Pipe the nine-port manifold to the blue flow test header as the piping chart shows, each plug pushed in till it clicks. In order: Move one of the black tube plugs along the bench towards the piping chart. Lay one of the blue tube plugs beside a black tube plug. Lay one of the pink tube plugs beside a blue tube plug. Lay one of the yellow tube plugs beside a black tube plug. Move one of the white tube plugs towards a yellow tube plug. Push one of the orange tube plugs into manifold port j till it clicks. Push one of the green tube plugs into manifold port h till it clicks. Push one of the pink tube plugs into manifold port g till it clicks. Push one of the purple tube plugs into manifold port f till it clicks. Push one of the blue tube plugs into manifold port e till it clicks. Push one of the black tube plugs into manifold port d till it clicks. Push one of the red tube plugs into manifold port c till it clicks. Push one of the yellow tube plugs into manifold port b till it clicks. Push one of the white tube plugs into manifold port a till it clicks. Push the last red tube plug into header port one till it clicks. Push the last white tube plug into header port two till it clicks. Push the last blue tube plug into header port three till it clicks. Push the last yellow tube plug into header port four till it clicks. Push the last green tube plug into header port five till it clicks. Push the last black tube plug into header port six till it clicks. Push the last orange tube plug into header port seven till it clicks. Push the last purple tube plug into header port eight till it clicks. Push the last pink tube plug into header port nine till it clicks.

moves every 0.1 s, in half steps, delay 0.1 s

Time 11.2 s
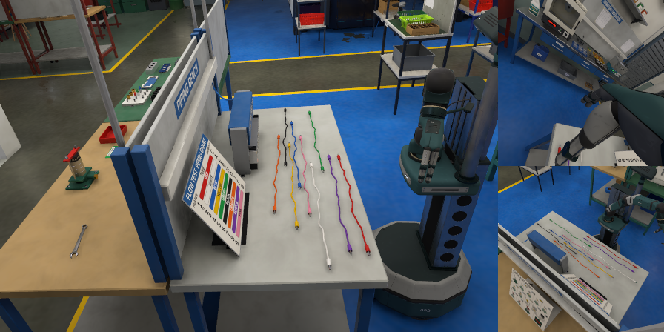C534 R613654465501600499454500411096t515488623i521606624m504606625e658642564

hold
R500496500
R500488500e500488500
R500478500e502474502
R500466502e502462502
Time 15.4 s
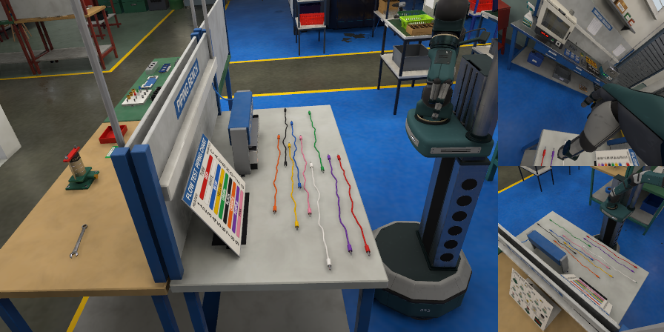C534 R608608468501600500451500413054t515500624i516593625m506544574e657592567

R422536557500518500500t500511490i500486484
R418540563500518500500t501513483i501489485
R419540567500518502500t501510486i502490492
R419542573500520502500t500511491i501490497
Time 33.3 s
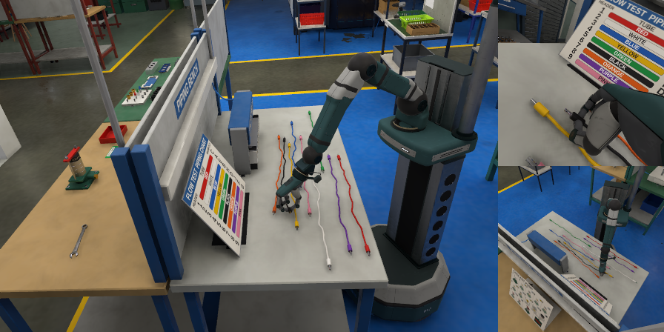C534 R517736516504597474401500485002t518533607i519554610m506545563e589616561

R497500388490494499500
R497500390490494499500
R497500390490494499500
R497500390490494499500
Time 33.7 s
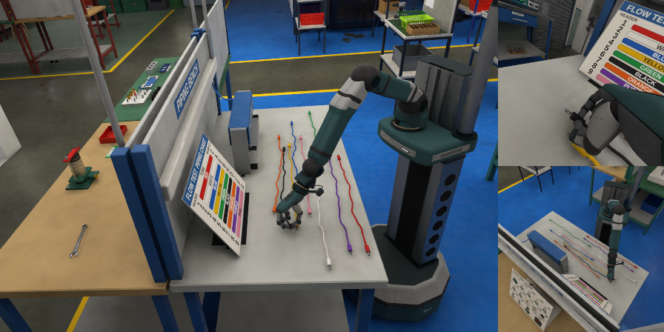C534 R516736493507595468402500480002t518533607i519554610m506545563e589624552

R497498390490496499500
R499498392490496499500
R500502404492496499500
R501506420492498499500
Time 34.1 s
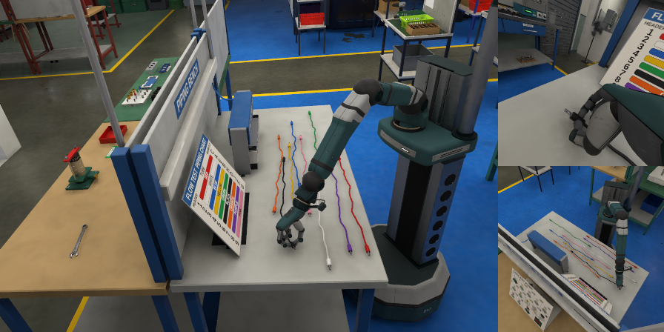C534 R516736470509592463403500477002t518533607i519554610m506545563e590634543

R501516450
R502526476498500500500
R501520492
hold
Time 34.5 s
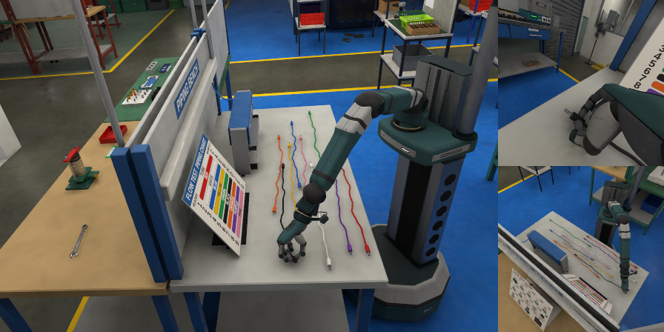C534 R516740461510591461403501476002t518533607i519554610m506545563e590641540

hold
hold
hold
hold
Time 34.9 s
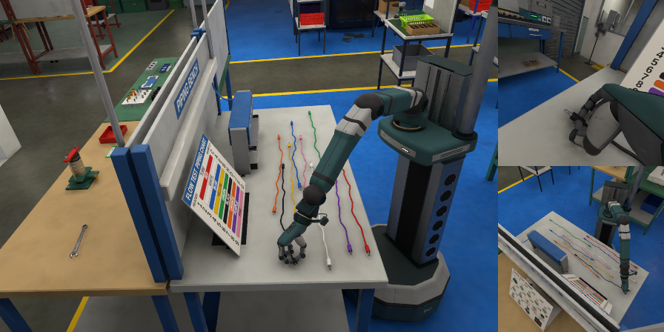C534 R516740461510591460403500476002t518533607i519554610m506545563e590641540

hold
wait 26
Rt502519489i505478484
Rt501509495i502488493
Rt500499500i500499500
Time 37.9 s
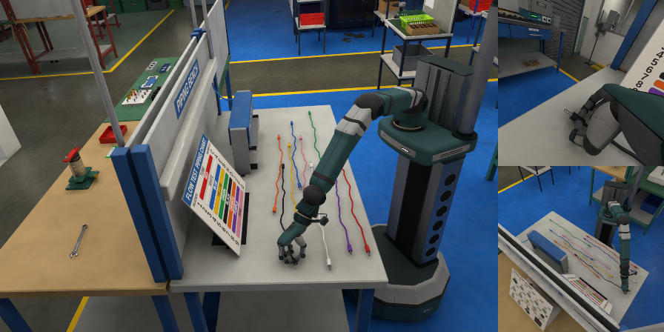C534 R516740461510591460403500476002t519533607i519554610m506545563e590641540

Rt500497500i500502500
Rt499495501i499504499
Rt498490499i498515498m500499503
Rt498489500i498515498m500499506
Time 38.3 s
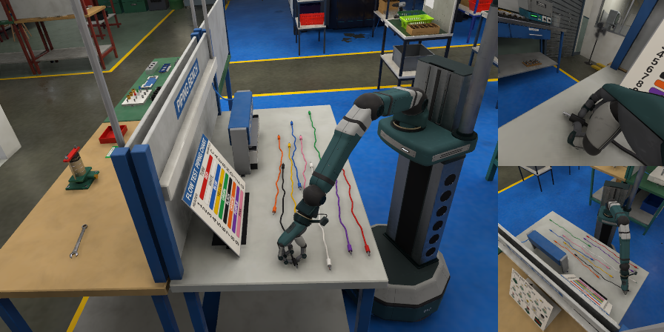C534 R516740461510591460403500476011t518527608i518561609m506545564e590641540

Rt499496499i499509499m500500506
Rt500502499i500501499m500500506
R500486500t500504499m500499505
R500464500m500499504
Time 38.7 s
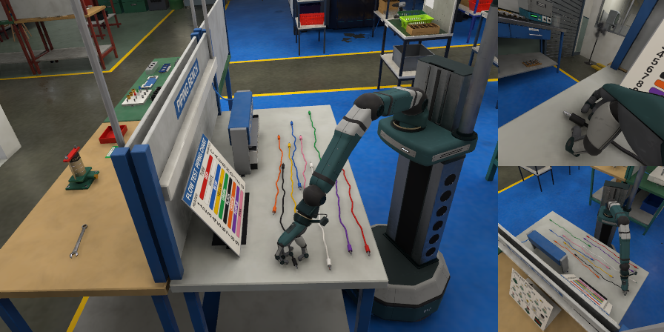C534 R516739461510591460403500476018t517524607i517569608m506544572e590640540

R500436502
R500414504
R494414524
R490434557502504500500
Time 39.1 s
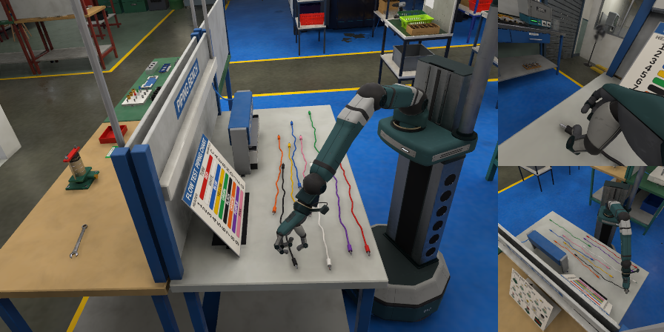C534 R515724463509591460403500476016t517525606i517569608m506543574e592629543

R488460585504508500500
R487482601506508500500
R489496606506508500500
R493502606506508500500
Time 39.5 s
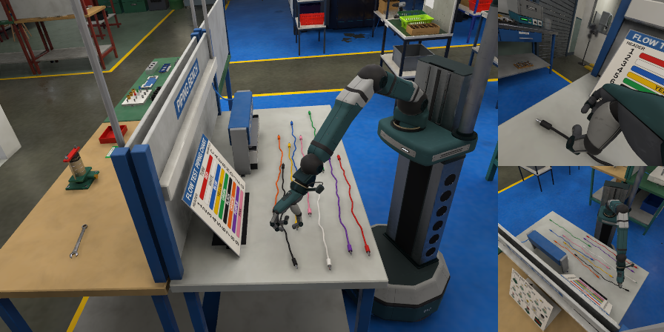C534 R513719482506593463402499482016t517525606i517569608m506543574e593618552

R497502608506508500500
R501500610506508500500
R503500608506508500500
R507500609506510500500
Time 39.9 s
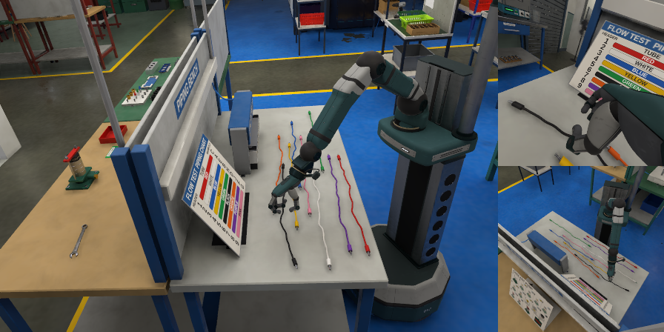C534 R513719502503594466401499488016t517525606i517569608m506543574e594611559

R511500609506510500500
R517500609508508501500
R521500608508508499500
R523500606506510498500
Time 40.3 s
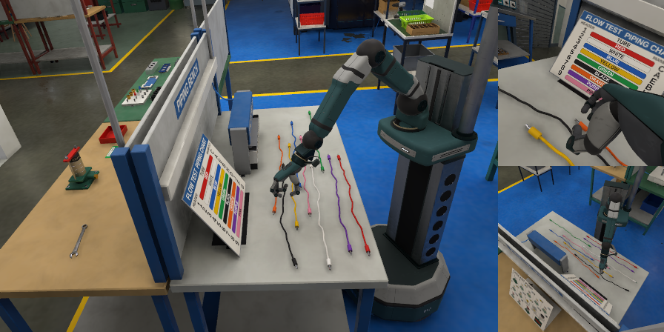C534 R517719527500595470400499495016t517525606i517569608m506543574e597603571

R527500604506510498500
R533500602506510498500
R537500603508510499500
R541500601508510499500
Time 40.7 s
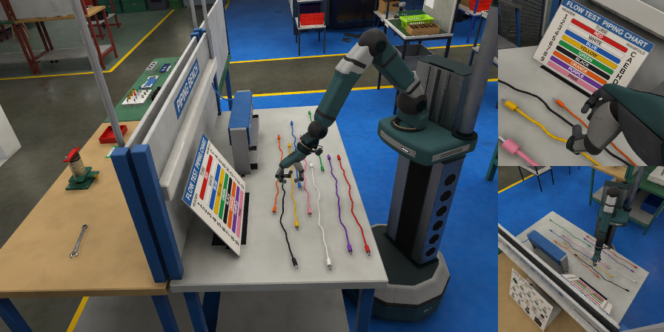C534 R523719548499597474400499503016t517525606i517569608m506543574e601597580

R546506599508510499500
R548518593506510498500
R539536573506508498500
R525554546
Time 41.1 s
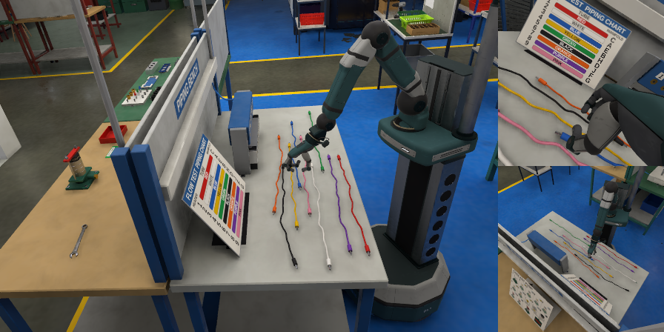C534 R533723567498598478400500509016t517525606i517569608m506543574e603594586

R511558523502502498500
R503550510
R500532504
hold
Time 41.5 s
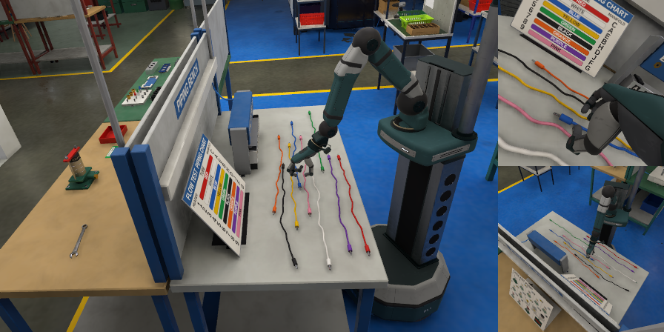C534 R534733569498598479401500510016t517525606i517569608m506543574e596600586

R500502502
hold
Ri500499500
R497504492502494500500t500504500i500495500
R491510481506486500500
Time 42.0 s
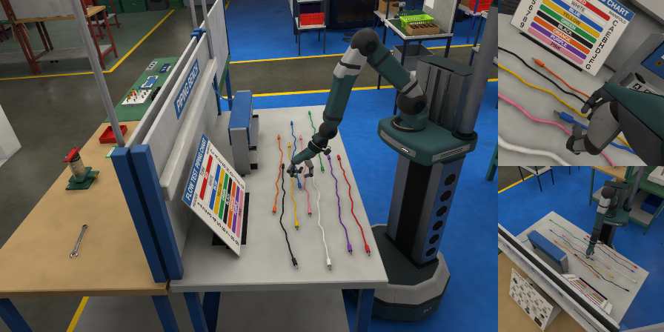C534 R534733570498598480401500510016t517525606i517568608m506543574e595600586

R489518479508484501500t501504500i501496500
R493526484506488500500i500498500
R497528490t500502500
R498524496t499499499i500498499
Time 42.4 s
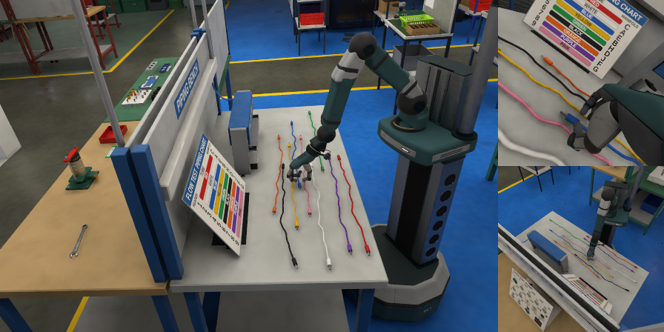C534 R533737566500599484400500501009t518530606i518564608m506543574e591604583

R500516498t500503498i501494498m500500498
R500510500t500501499i500498499m499500500
R500504500t501504499i501497499m500500498
Rt500499501i499503501m500500502
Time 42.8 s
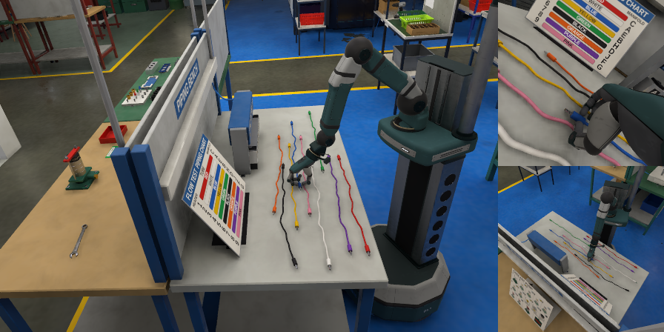C534 R533740566500599484400500501005t517531605i518560607m506543573e589606583

Rt500499502
Rt500498502i499503501
Rt500499502i500500501
Rt500504501i500495501
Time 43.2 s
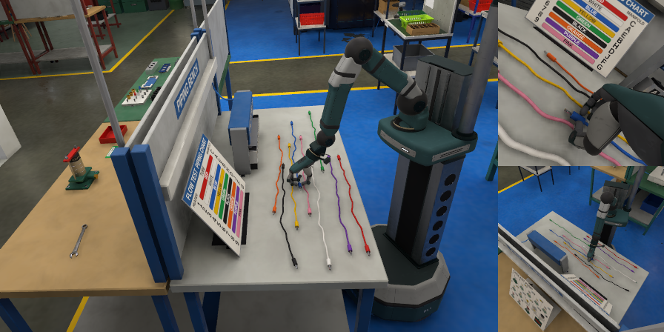C534 R533740566499599484400500501006t518532606i518563608m506543575e589606583

hold
R500504500t500504500i501494500
Rt500499500i500498499
Rt500501499i501496498m500500499
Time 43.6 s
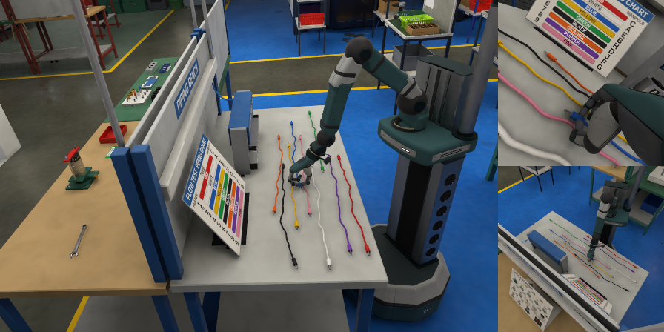C534 R533740566500599484400500501002t518534606i518558609m506543575e590606583

Rt500505497i501493496m500500497
Rt501507497i502492496
Rm500500497
Rm500500497
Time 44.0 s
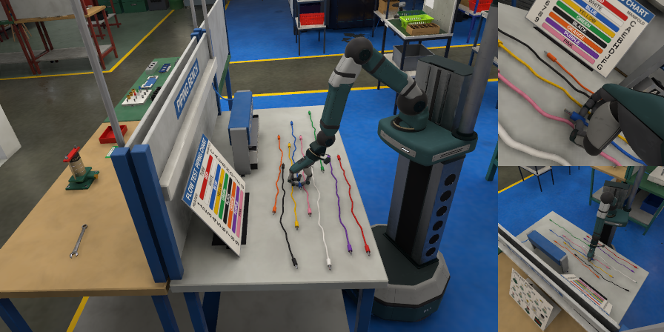C534 R533740566500599484400500501002t518534606i519558608m506543572e589606583

Ri501492496m500500497
Rm500500497
hold
Rt501507497m500500497
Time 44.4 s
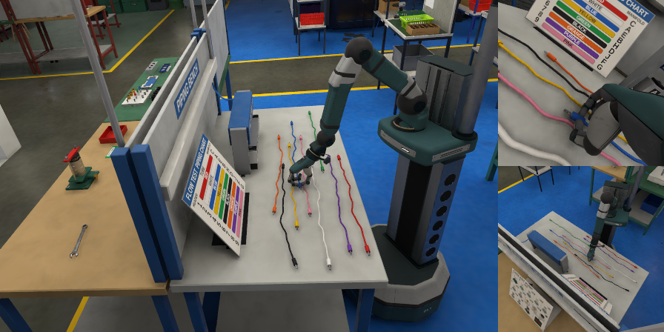C534 R533740566500599484400500501002t518534606i519558608m506543568e589606583

hold
Rm500500497
R500504502t501506497i501494496m500500499
R500506502t500502499i500499498m500500504
Rt500497500i499505499m500500506
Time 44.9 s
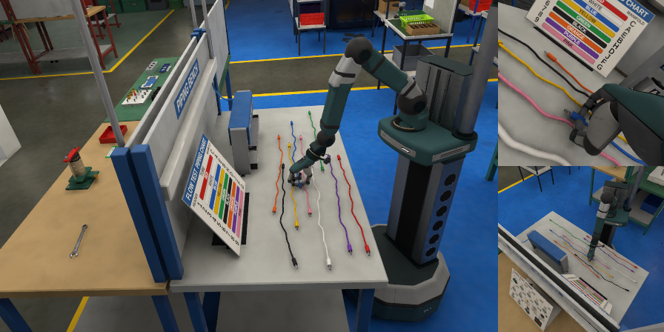C534 R533740566499599484400500501001t518534606i519558608m506543566e589606583

R500508500t500495502i499506500m500500506
Ri499506500m500500506
Rt499495502i499503500
Rt499495502
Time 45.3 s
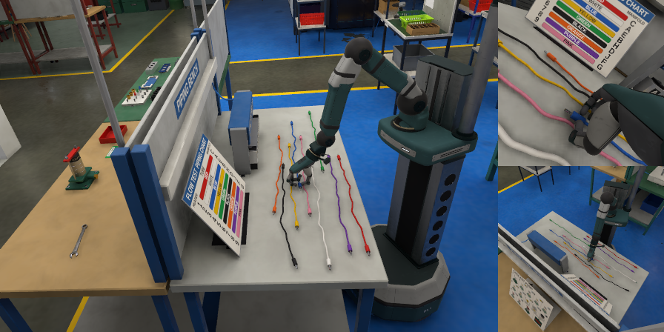C534 R532741566499599484400500501007t518532605i518565608m506543574e589606583

Rt500495503
Ri500499500
Rt500501502i500495500
Rt500502502
Ri501495500
Rt500502501i501495500
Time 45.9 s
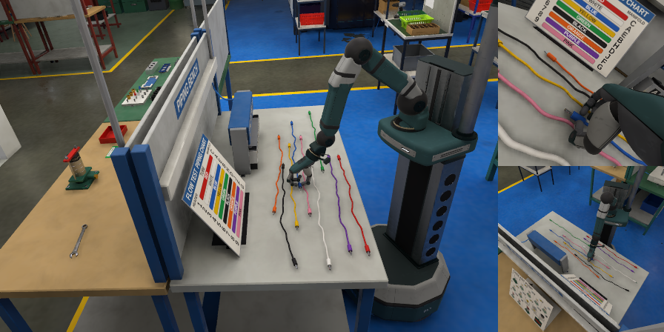C534 R533741566500599484400500501004t518533605i518561608m506543574e589606583

Rt500502501i501495500
Rt500499500i500499499
Rt500503499i500496497m500500498
Rt500506498i501493496m500500497
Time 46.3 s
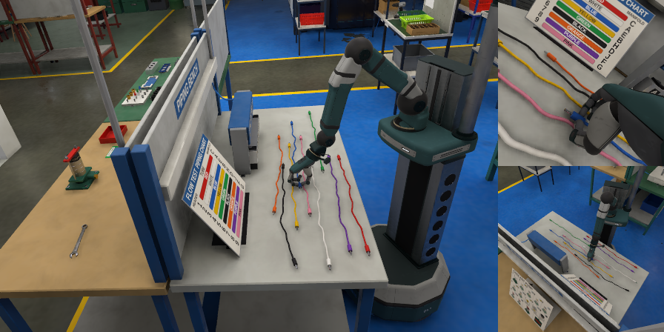C534 R533741566499599484400500501002t518534605i519558608m506543574e589606583

Rm500500497
Rm500500497
Rm500500497
Rm500500497
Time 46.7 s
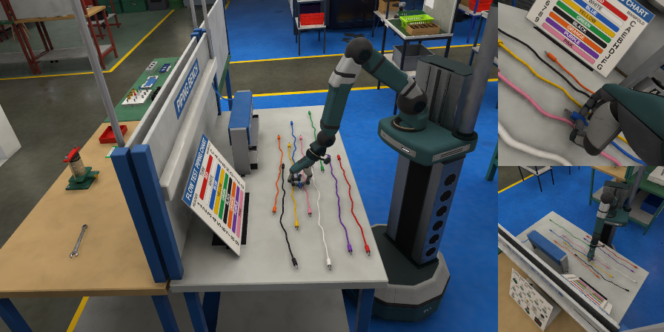C534 R533741566499599484400499501002t518534605i518558608m507543570e589606583

Rm500500497
hold
Rm500500497
R498494496t501512494i502488493
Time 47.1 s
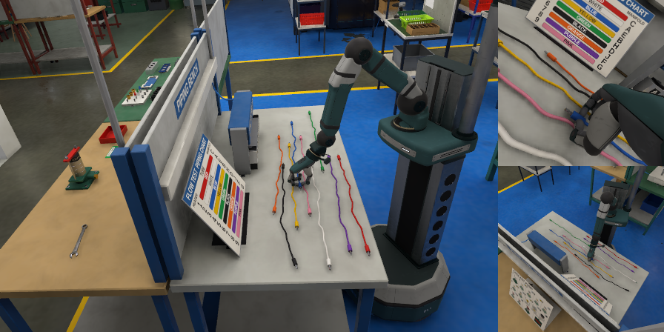C534 R533741566499599484400499501002t518534605i518558608m507543567e589606583

R497476488500498500500t502518490i504482488m500501498
R496470462496496500500t502519489i504481488m500501498
R495480426492494499500
R493494399490490499500t502520488m500501498
